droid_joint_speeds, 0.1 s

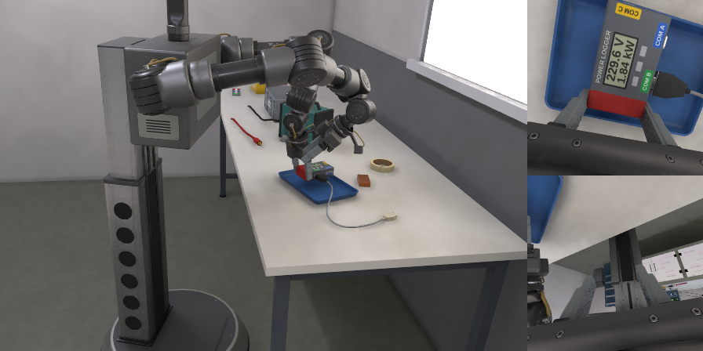R joints 105 -9 -127 65 -73 73 155, 447 -9 1013, -69 8 -72, -3 -100 -8, 60. L joints 98 18 -128 125 -66 -20 52, 424 210 858, 16 13 -98, 63 -78 0, 70. Torso joints 752. Base. Camera 522 -1374 1538, -14 90 -40, 99 17 4

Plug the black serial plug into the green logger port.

[-0.06, -0.01, -0.01, -0.03, 0.02, -0.04, 0.01, 0.46, -0.38, 0.08, 0.12, -0.23, -0.11, -0.23, -0.19, 0.45, 0.030, 0.000, 0.000, 0.00]
